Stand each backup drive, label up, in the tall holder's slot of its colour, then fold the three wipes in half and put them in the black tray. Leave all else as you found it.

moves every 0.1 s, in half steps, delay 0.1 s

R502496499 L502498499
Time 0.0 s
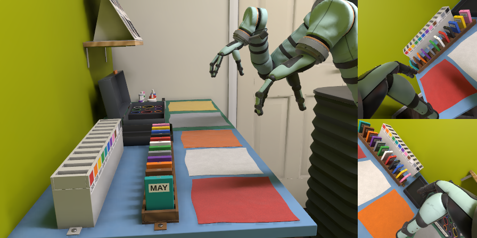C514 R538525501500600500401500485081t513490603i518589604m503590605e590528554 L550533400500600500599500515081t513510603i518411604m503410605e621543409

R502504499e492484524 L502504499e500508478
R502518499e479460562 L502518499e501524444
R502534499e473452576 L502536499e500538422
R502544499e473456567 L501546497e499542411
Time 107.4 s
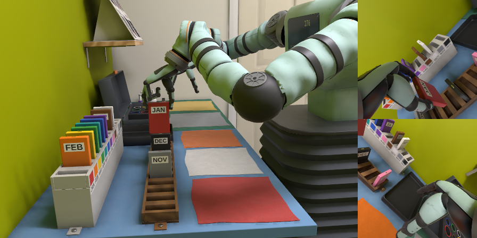C514 R500540508500600500400500495081t513490603i518589604m503590605e549508578 L481537438500600500600500504034t513494604i512431605m505463553e532523377

L483484419
L483492415500500504500
L483492415
L484492417500500504500
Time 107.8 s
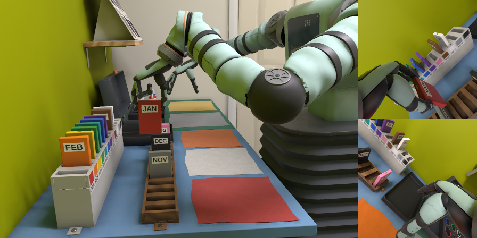C514 R500540507500600500400500495081t513490603i518589604m503590605e549508578 L477534421497600500600503504034t513494604i512431605m505463553e536520365

L484492417498500505500
L482492418
L483494419500500504500
L485492418t500478497m500499499e532502466
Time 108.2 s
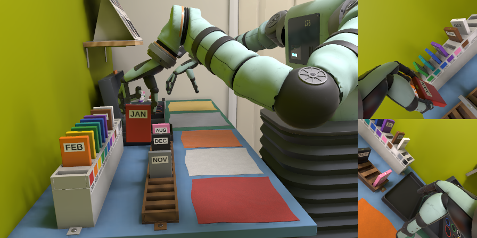C514 R500540507500600500400500495081t513490603i518589604m503590605e549508578 L472533403495600499600505504034t513494604i512431605m505463553e543519354

L484492417498498505500
L480494418498498505500
L474494424500500504500
L456496441500500504500
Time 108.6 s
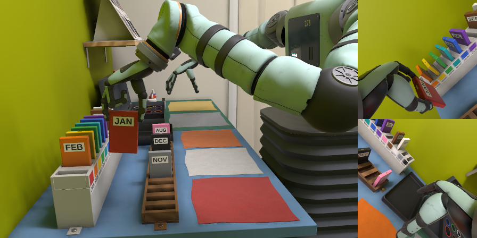C514 R500540507500600500400500495081t513490603i518589604m503590605e549508578 L467532385491600499600509505034t512494604i512431605m505462552e550519347

L439500463
L434502483
L438502497499500503500
L449500500
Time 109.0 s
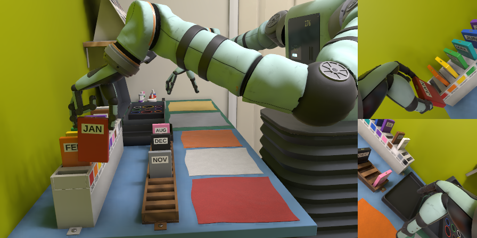C514 R500540507500600500400500495081t513490603i518589604m503590605e549508578 L454533377490600500599510505034t511494604i512431605m505462552e546517349

L462500501
L476498501
L486496503
L492496502
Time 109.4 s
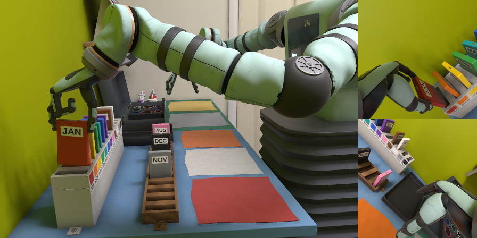C514 R500540507500600500400500495081t513490603i518589604m503590605e549508578 L446534377490599499599510504034t511494604i512431605m505462552e541515355

hold
hold
hold
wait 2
L503508501503500501500
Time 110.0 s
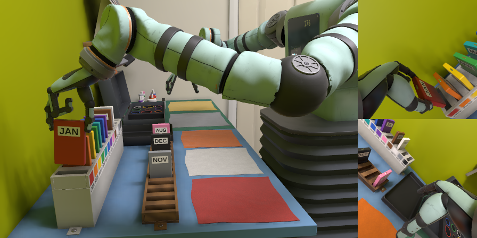C514 R500540507500600500400500495081t513490603i518589604m503590605e549508578 L445533377489599499599511505034t511494604i512431605m505462552e540515355

L502518499
L502516499
L503510501502500499500
L504506500
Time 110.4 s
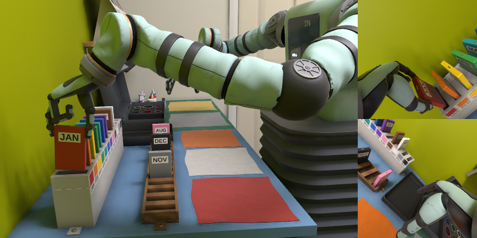C514 R500540507500600500400500495081t513490603i518589604m503590605e549508578 L445537377489599500599511505034t511494604i512431605m505462552e541516356

L504504500
L504502500
L504500500499500498500t502478498
L500502500501500493500
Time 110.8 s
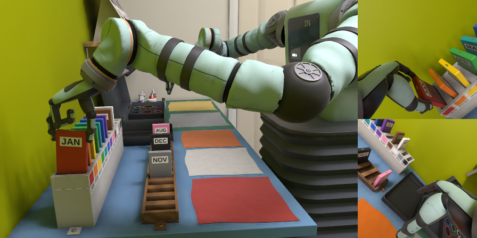C514 R500540507500600500400500495081t513490603i518589604m503590605e549508578 L445539377490599501599510505034t511494604i512431605m505462552e541517356

L496506500501500488500
L493510499500500487500
L494512501499500489500
L498512501
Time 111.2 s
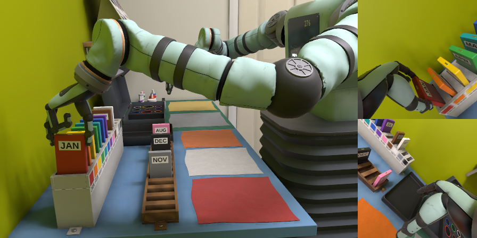C514 R500540507500600500400500495081t513490603i518589604m503590605e549508578 L444541377497600501600503505035t512494605i512431605m505462552e538515358

L500510500
L502506499500500500500
L503504501
hold
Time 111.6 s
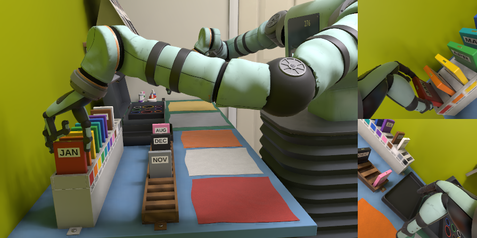C514 R500540507500600500400500495081t513490603i518589604m503590605e549508578 L444544377500600501600500505035t512494605i512431605m505462552e537516360

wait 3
Lt502483499i502516498
Lt500494500i500506500
Lt500501500i500499500
Lt500501500i500499500
Lt500502500i500498500
Lt500502500i500498500
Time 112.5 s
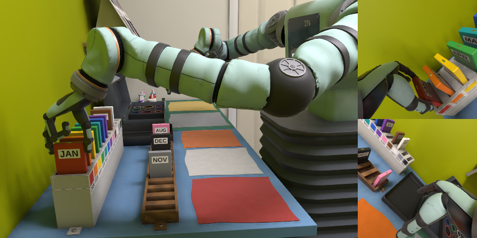C514 R500540507500600500400500495081t513490603i518589604m503590605e549508578 L444544377500600501600500505039t512496605i513428605m505462552e537516360

Lt500505500i500493500m500500502
Lt500509500i500489500m500501505
Lt501507500
Lt501503500m500500505
Lm500500505
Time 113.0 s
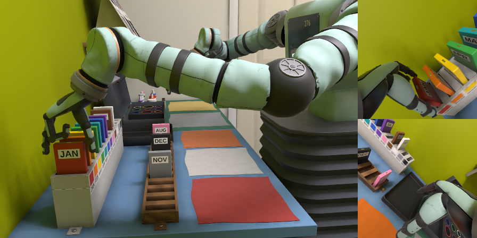C514 R500540507500600500400500495081t513490603i518589604m503590605e549508578 L444544377500600501600500505052t512504605i512418605m505463557e537516360

Lm500500505
hold
hold
Rm500499500
Ri498500500m500487500
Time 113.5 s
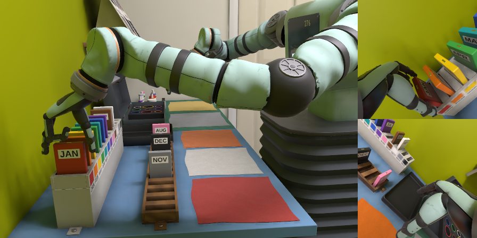C514 R500540507500600500400500495081t513490603i518589604m503590605e549508578 L444544377500600501600500505051t513504605i512417605m505463562e537516360

Ri497500500m500460488
Ri496500500m501453471
Ri497500500m502463460
Ri498500500m502483468
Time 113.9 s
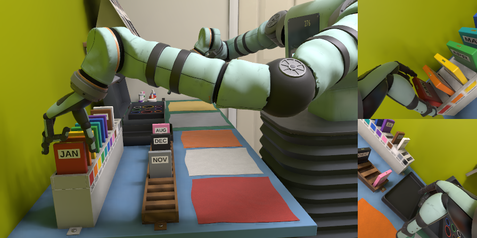C514 R500540507500600500400500495065t513490603i514589604m504546587e549508578 L444544377500600501600500505051t513504605i512417605m505463562e537516360

hold
hold
hold
R500498496m500500499 L502490499
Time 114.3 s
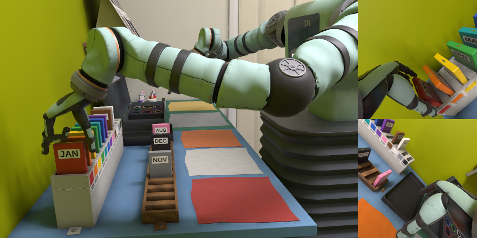C514 R500540507500600500400500495061t513490603i513589604m505536563e549508578 L444544377500600501600500505051t513504605i512417605m505463562e537516360

R497498490t500501500i500499500 L502482499
R492500484 L504472500
R489502478 L506462499
R485504474 L518454500
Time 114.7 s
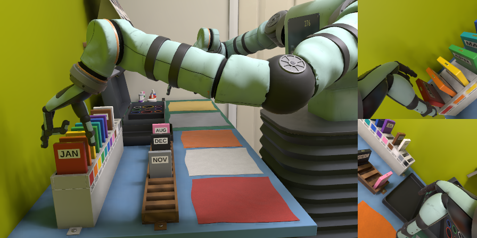C514 R498540505500600500400500495059t513491603i513588604m505537562e547509576 L444540377500600501600500505051t513504605i512417605m505463562e537515359

R483506470t500502501i500499501 L534454501
R482506469t500501500 L559470502
R483504466t500502501 L577486502t500501500
R483504466t500501500 L586494503
